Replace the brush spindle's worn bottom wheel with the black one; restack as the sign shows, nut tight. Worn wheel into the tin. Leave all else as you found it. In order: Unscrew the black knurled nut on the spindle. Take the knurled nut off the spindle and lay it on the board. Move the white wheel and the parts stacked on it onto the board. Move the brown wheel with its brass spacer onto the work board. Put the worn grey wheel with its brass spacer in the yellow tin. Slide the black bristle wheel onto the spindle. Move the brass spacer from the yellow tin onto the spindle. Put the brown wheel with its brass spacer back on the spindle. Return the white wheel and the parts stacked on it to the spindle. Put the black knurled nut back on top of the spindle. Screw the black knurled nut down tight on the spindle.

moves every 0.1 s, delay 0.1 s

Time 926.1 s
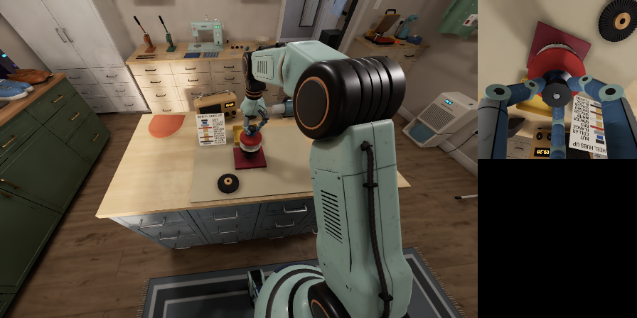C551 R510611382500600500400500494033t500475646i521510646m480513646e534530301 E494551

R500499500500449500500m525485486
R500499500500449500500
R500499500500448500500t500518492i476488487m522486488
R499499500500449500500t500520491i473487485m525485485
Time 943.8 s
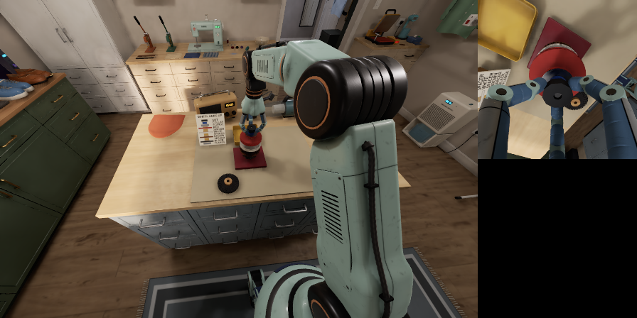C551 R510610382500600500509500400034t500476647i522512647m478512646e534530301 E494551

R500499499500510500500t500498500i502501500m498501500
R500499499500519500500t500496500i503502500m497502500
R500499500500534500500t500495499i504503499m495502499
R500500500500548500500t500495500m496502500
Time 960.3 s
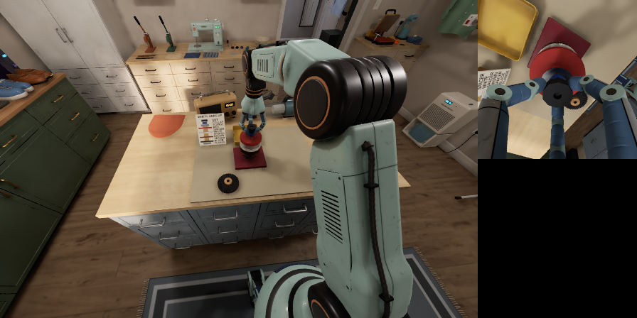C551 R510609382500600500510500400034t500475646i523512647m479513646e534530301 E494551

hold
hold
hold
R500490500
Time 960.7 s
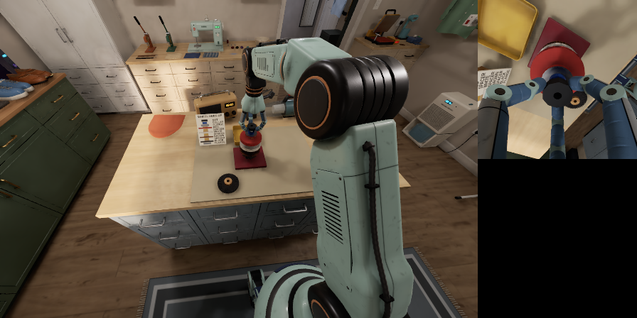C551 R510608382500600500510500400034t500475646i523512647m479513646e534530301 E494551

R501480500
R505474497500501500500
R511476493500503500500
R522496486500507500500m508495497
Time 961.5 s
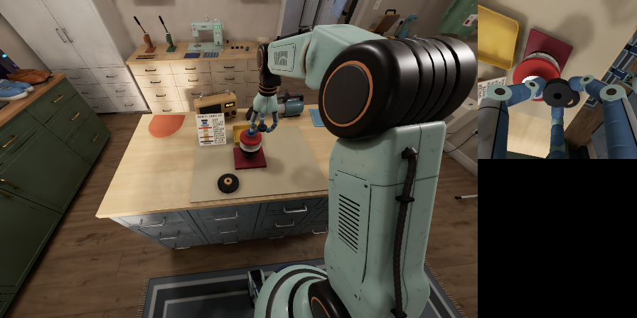C551 R522606375500600500496500400034t500475646i522512647m479512646e540522294 E494551

R525540484500511500500t500511496i485492494m512492495
R522542486500511499500
R521544486500511499500m513493494
R521545487500511500500
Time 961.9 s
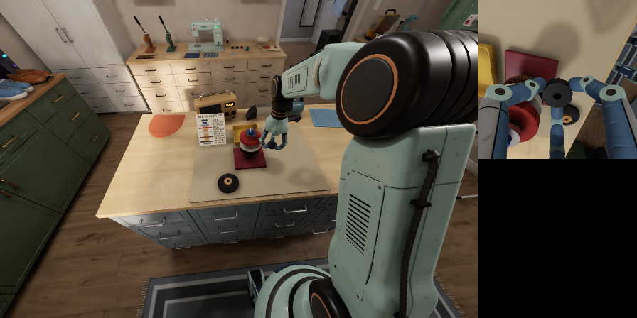C551 R533624368500600500480500402034t500475646i521512647m478512646e544521292 E494551

R520544487500510500500
R516544490500508500500
R511545492500506500500
R506538496
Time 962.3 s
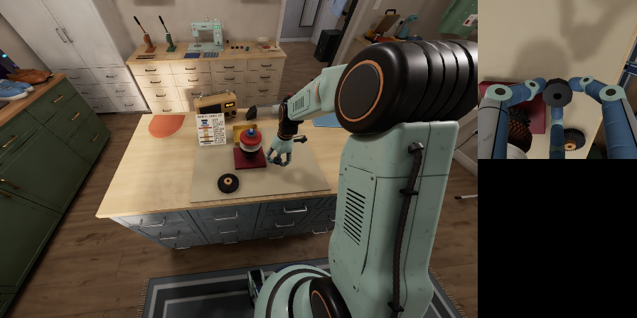C551 R541644363500600500465499406034t500475646i521512647m479512646e546525298 E494551

R502529499
R500521499
R500512499t500507498i490493496m509495497
R500506500
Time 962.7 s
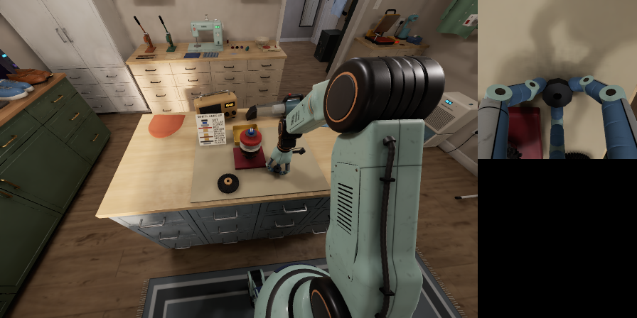C551 R543657362500600500463499407034t500475646i522512647m479512646e547531304 E494551

hold
Rt500509497m510495496
hold
Rt500506498i493495497m507496497
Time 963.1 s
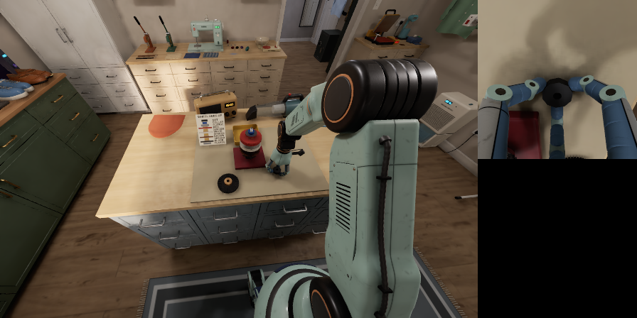C551 R543659362500600500463500407034t500475647i522512647m478512646e547531305 E494551

Rt500502499i497498499m502499499
Rt500499500i501500500m499500500
R500500500500501500500t500497500i503501500m497501500
Rt500495500i505502500m496502500
Rt500491500i508505500m493504500
Rt500494500m495504500
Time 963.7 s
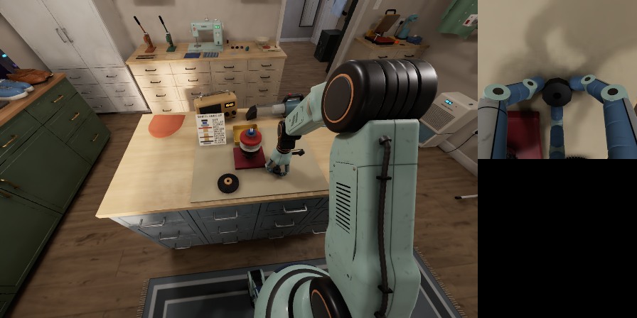C551 R543659362500600500462500407040t500471647i524513647m476513647e547531305 E494551

Ri504503500
Ri501501500
hold
hold
R500489500t500489500i510506500m490506500
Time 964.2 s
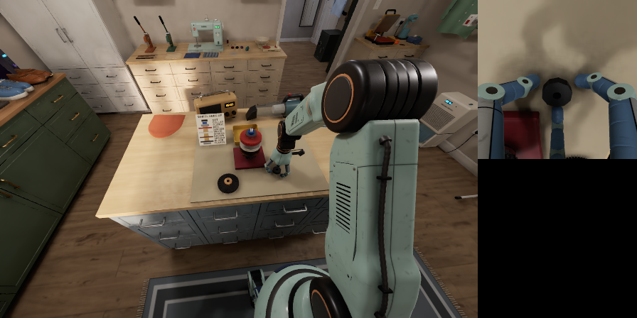C551 R543659362500600500462500407053t500466647i530517647m471517647e547531305 E494551

R500476500500501500500t500477500i520512500m479512500
R500466498500507500500t500471500i526515500m474515500
R500461498500514500500i519511499
R500462498500518500500
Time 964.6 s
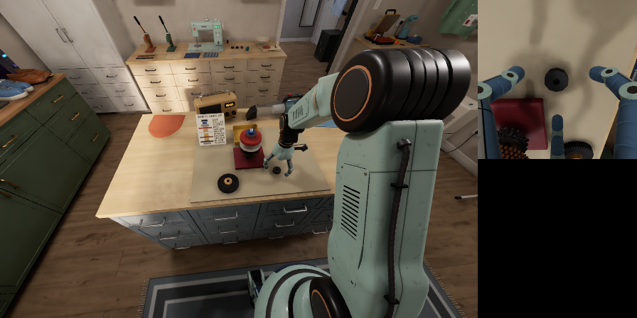C551 R543645362500600500453500412109t500437647i554531647m446531647e547525297 E494551

R500466498500518500500
R500468497500519500500
R499468497500519500500
R499468498499519500500
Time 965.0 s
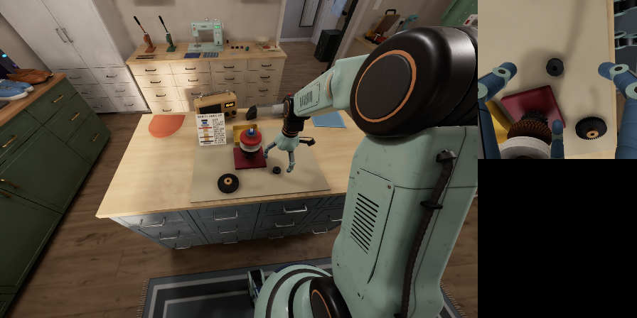C551 R543633360500600501432500426116t500434647i557533646m443533647e547520291 E494551

R499469498499518500500
R498470500499518500500
R495472502500519500500
R490477506500519500500
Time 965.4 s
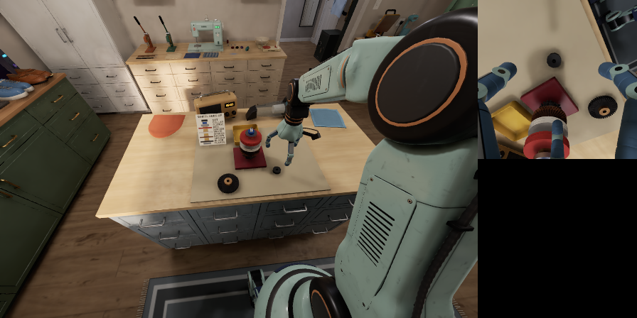C551 R542619360500600500415500448116t500434647i557533646m443533647e547516284 E494551

R485481510500519500500
R480486514499519500500
R477488517500518500500
R476489519500519500500
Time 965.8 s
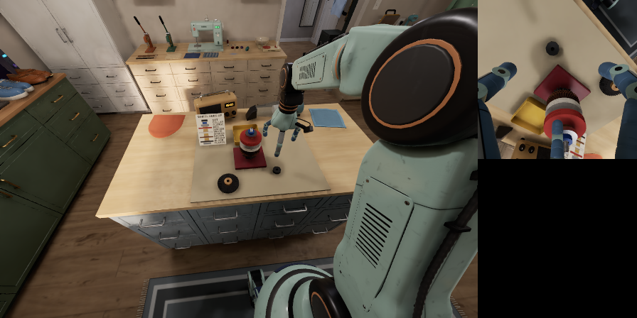C551 R534611365500600500403500478116t500434647i557533646m443533647e545517285 E494551

R475489518500519500500
R475489518500519500500
R476489518500518500500
R476490518500518501500
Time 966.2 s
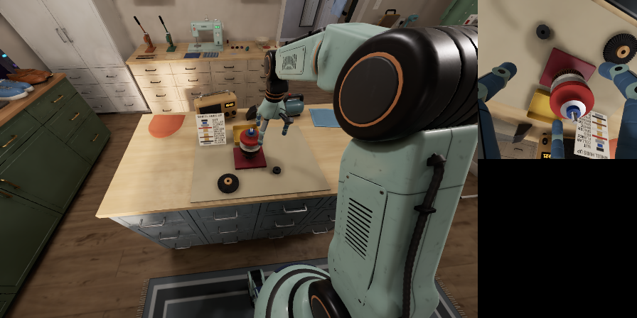C551 R524606372501600500400501503116t500434647i557533646m443533647e542520290 E494551

R476490518501519501500
R476490518501519500500
R477493517500518500500
R483503513500513500500
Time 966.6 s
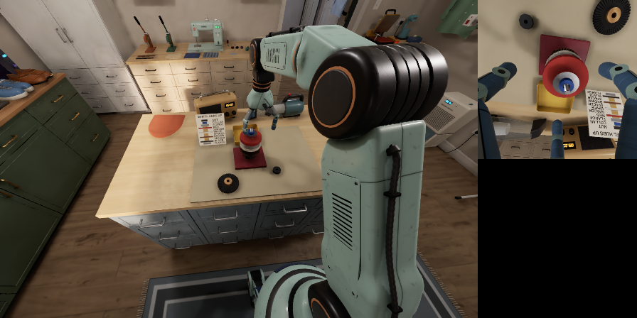C551 R513601380500600500406500533116t500434647i557533646m443533647e536527298 E494551

R490512508500508500500
R496510503
hold
hold
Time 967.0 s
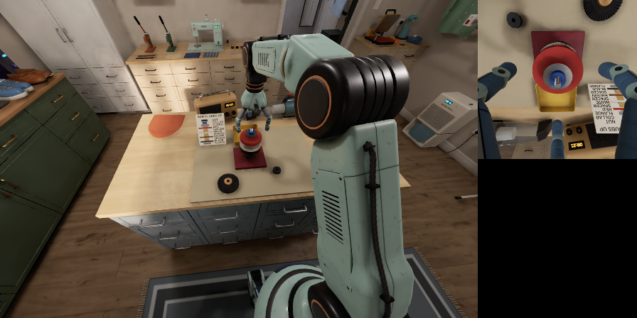C551 R510605382500600500408501540116t500434647i557533646m443533647e534529301 E494551

hold
R500509500
R500520500
R500531500
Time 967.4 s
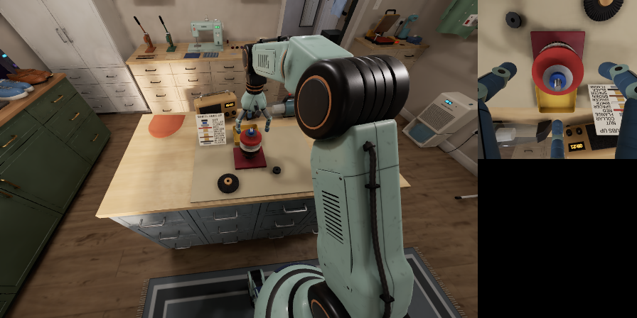C551 R510607382500600500408500540116t500434647i557533646m443533647e534529301 E494551

R500537500
R500540500
R500538500
R500531499
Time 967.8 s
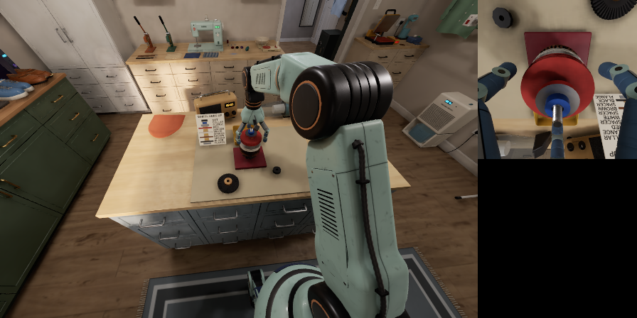C551 R510623382500600499408501540116t500434647i557533646m443533647e534532304 E494551

R500522499
R500511500
R500504500
hold
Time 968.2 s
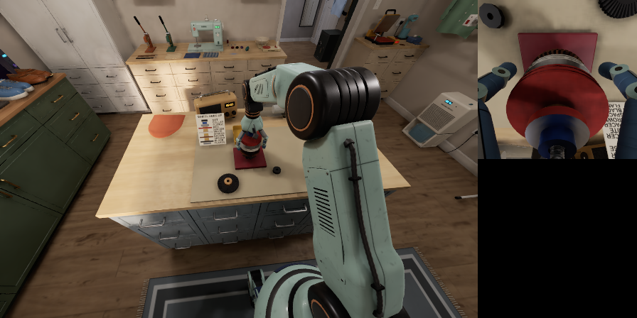C551 R510631382500600500408500540116t500434647i557533646m443533647e533535306 E494551

hold
Rt500508500i495497500m504498500
hold
Rt500505500i495497500m504498500
Ri495497500m504497500
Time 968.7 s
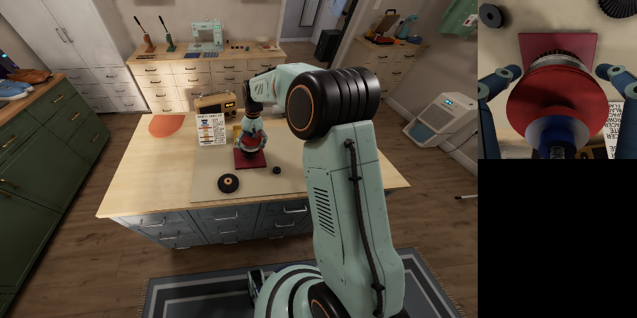C551 R510631382500600500408500540105t500441647i553530646m447531647e533535306 E494551

Ri495497500m504497500
Ri495497500m504497500
Rt500502500i495497500m504498500
Rt500503500i499500500m501500500
Rt500504500m500501500
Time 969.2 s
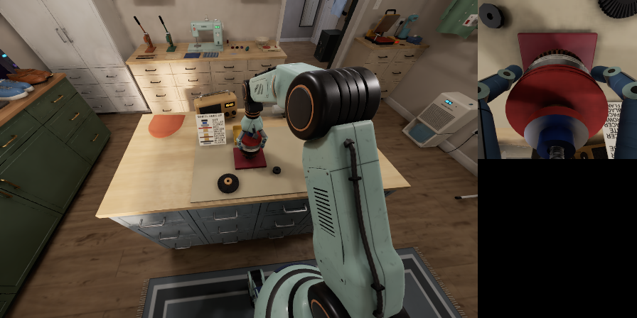C551 R510631382500600500408500540098t500443647i549528646m450529647e533535306 E494551

Rt500504500
Rt500501500i496498500m503498500
Rt500504500i490494500m510494500
Rt500509499i484491499m516491499
Rt500511499i483490499m516491499
Ri484491499
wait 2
R500491500i484492499
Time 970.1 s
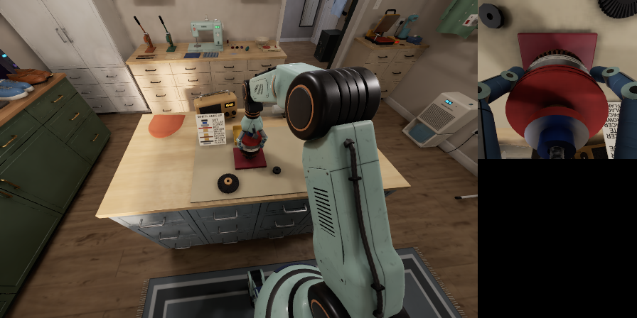C551 R510631382500600500408500540095t500445646i548527646m451528646e533535306 E494551

R501481499
R501470499
R500462500
R500458500
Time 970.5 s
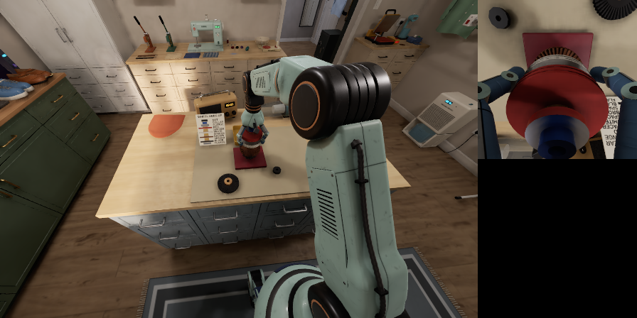C551 R510622382500600500408500540095t500445646i547527647m451528647e534533304 E494551

R500460500
R500461500
R498462500
R490464499
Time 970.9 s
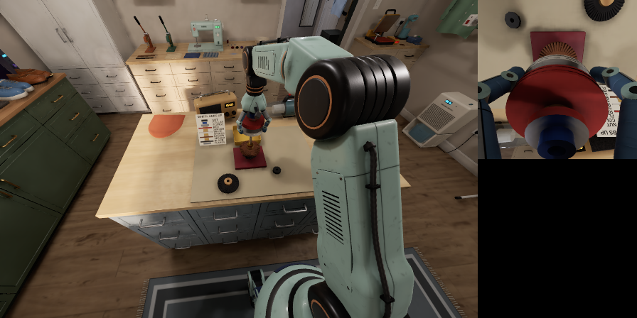C551 R510605382500600500408500540095t500445646i547527647m451528647e534529301 E494551

R480472497
R465489496
R454507494
R453523494
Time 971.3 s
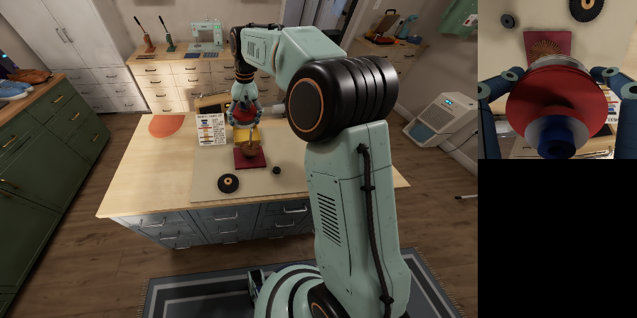C551 R496598380501600500408501540095t500445646i547527647m451528647e529531300 E494551

R458533494
R467540496
R472545496
R475548496
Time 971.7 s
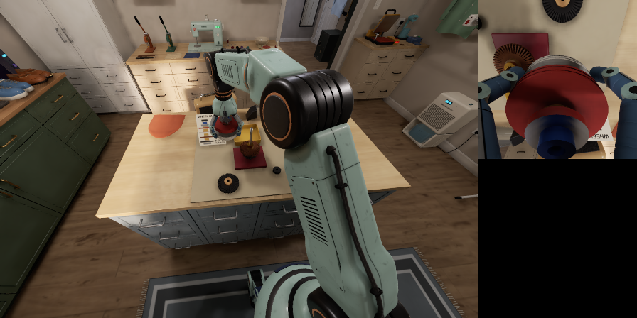C551 R482612378501600500408501540095t500445646i547527647m451528647e522535302 E494551

R476548497
R477548497
R478549497
R481548497
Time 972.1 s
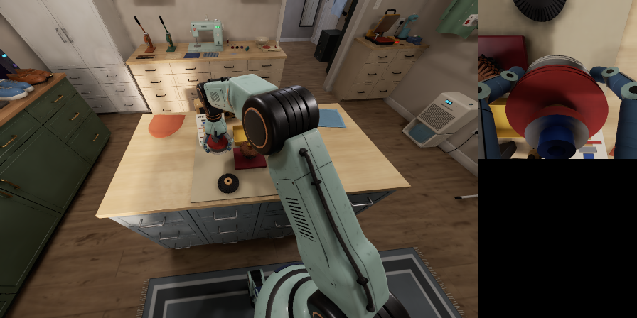C551 R471634377501600499408501540095t500445646i547527647m451528647e515543306 E494551

R485547497
R492542498
R497533499
R500521500
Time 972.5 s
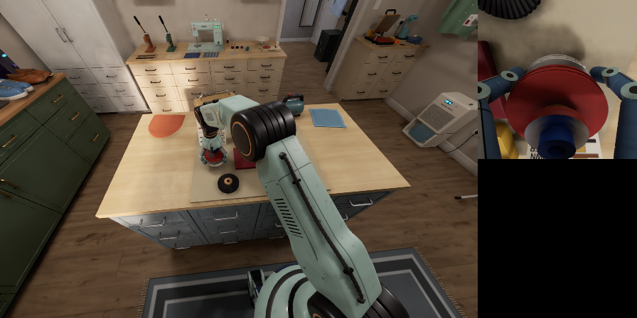C551 R466653376501600499408501540095t500445646i547527647m451528647e510553310 E494551

R500513500
R500505500
hold
hold
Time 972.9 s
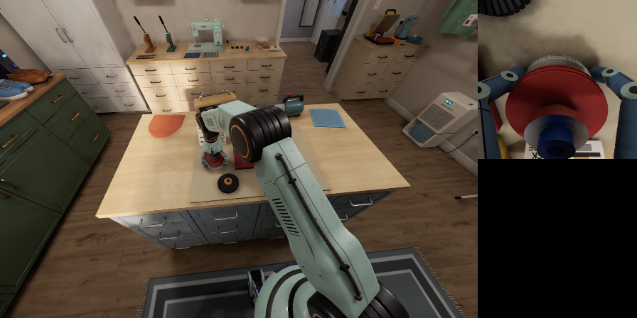C551 R466658376500600500408500540097t500444646i548528646m450528646e508556312 E494551

R500501500t500508500i488494499m512494500
Rt500503500i496498500m504498500
Rt500499500i501501500m499501500
Rt500497500i503502500m497502500
Rt500495500i504502500m496502500
Rt500489500i510505500m491505500
Rt500492500i508504500m494504500
Ri505503500m497502500
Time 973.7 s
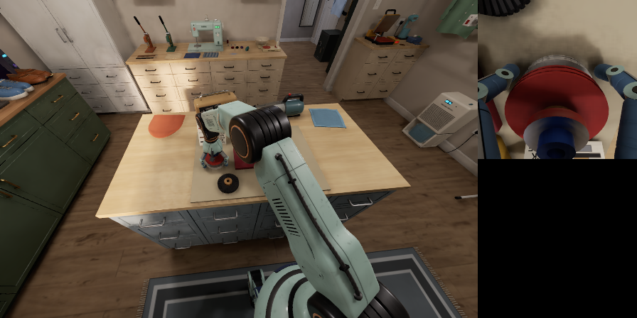C551 R466658376500600500408500540112t500436647i555531647m444532647e508556312 E494551

Ri501501500
hold
R500498500
R500491500
R500482500
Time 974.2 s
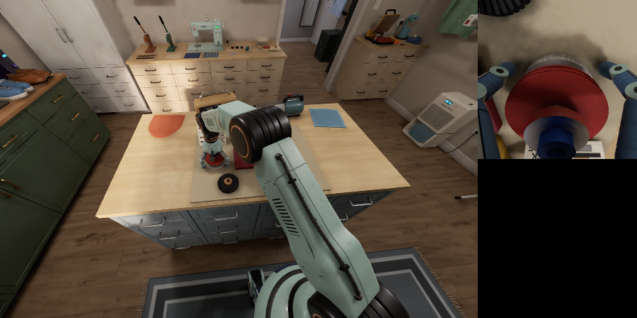C551 R466658376500600500408500540117t500434647i557533647m442533647e509555312 E494551

R500472500
R500464500
R500462500
R500463500
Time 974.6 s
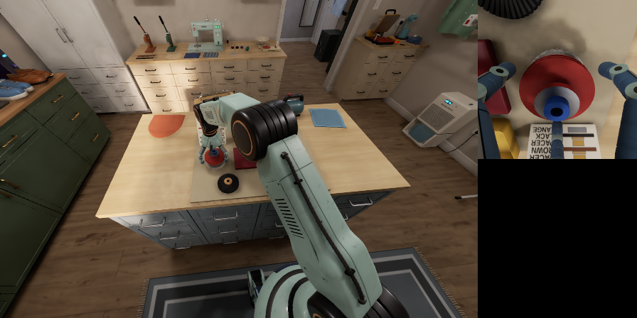C551 R466647376500600500408500540117t500434647i557533647m442533647e510551309 E494551

R500469500
R500479500
R500489501
R500497500
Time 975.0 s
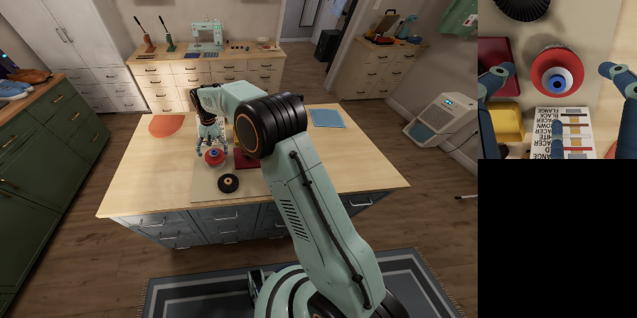C551 R466633376500600500408500540117t500434647i557533647m442533647e512546307 E494551

hold
hold
Rt500511501i503502500m498502500
hold
Rt500511501m498502500
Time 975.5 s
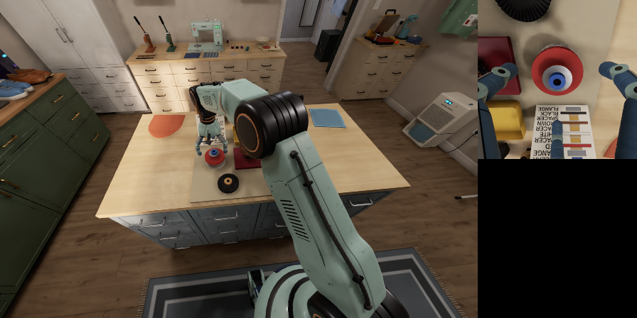C551 R466633376500600500408500540115t500439647i559534647m442534647e512546307 E494551

Rt500514499i503502500m497501500
Rt500514499
Rt500514498i503502500m497501500
Rt500513497i503502500m498502500
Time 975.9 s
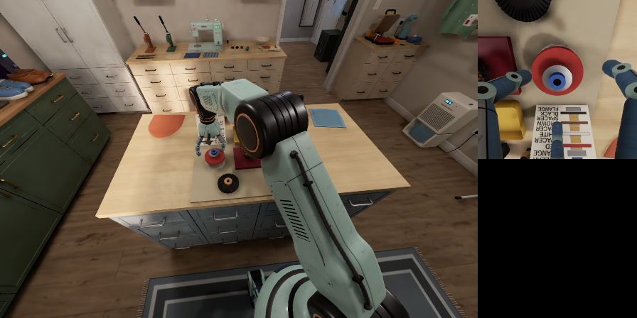C551 R466633376500600500408500540108t500456647i562536647m439535647e512546307 E494551

Rt500513497m498502500
Rt500513496m498501500
Rt500512495
Rt500512495m499500500
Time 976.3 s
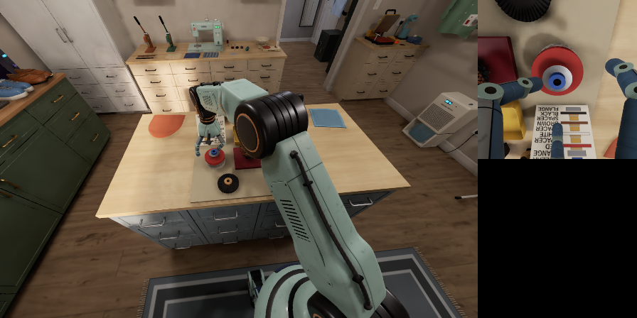C551 R466633376500600500408500540102t500472642i565538647m436537647e512546307 E494551

Rt500511494
R501499500t500520490
R507493500501500502500t500518491
R515485499502500503500t500516493
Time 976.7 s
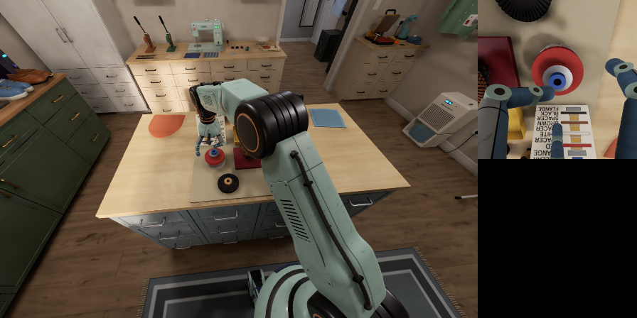C551 R466633376500600500408500540089t500492633i565538647m435537647e512546307 E494551

R525475498502500505500t500514493
R532469498502501506500t500513493
R536466498503500507500t500513492
R536466498503500507500t500513491
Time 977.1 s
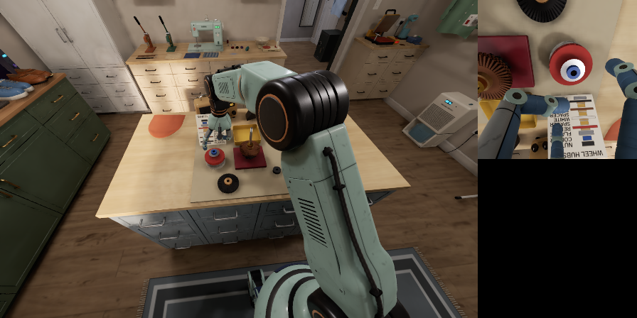C551 R477622375492600503409491540091t500510624i565538647m435537647e520535302 E494551

R538465498503500507500t500512490
R539470497503500507500t500512489
R542482497503500508500t500509492
R545496497504500508500t500504490
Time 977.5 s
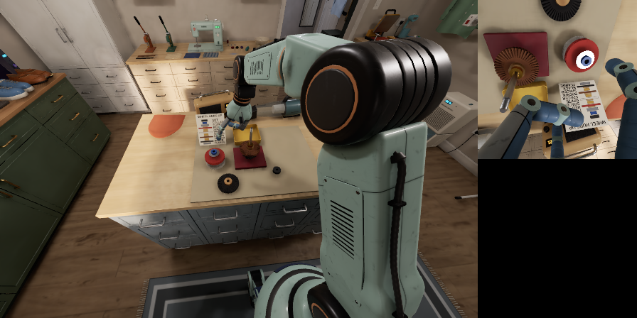C551 R494608375480598509411479539102t500526612i565538647m435537647e533523293 E494551

R543513498504500508500t500501495
R540526498503500507500t500499497
R537534498503500507500t500499497
R536536498503500507500
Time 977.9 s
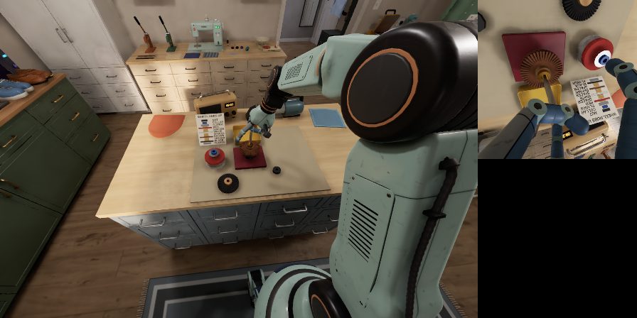C551 R512615374469594513414466538103t500528605i565538647m435537647e543519288 E494551

R535536498503500506500t500500496
R531536499503500506500t500500497
R514536504503500505500
R495533511502500504500
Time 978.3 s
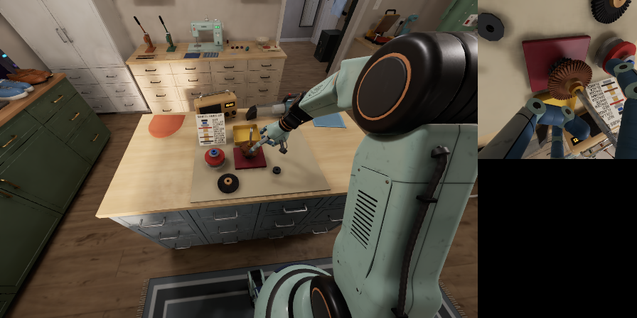C551 R525631374459590518418456536102t500528600i565538647m435537647e550522293 E494551

R484523512
R483511509t500500501
R489504504
hold
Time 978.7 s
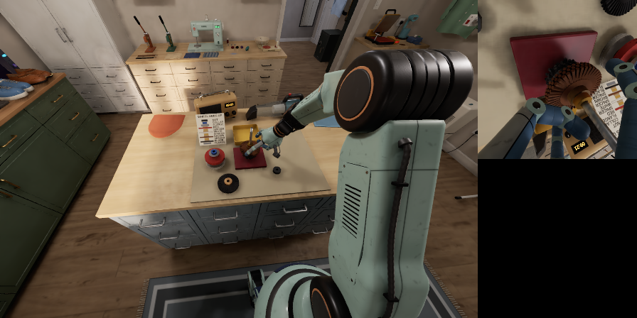C551 R519639378457588518419453535102t500528601i565538647m435537647e548528301 E494551

Rt500499498
Rt500499497
hold
R498505501
R496510501
